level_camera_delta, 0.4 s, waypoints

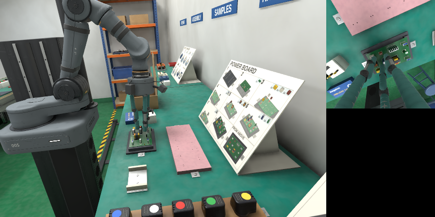R -107 347 707, -6 99 -10, 44 -6 -90, 29. Base. Camera 396, -3 36 93, 100 7 0

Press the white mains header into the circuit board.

R498494499498500502501 B500500500
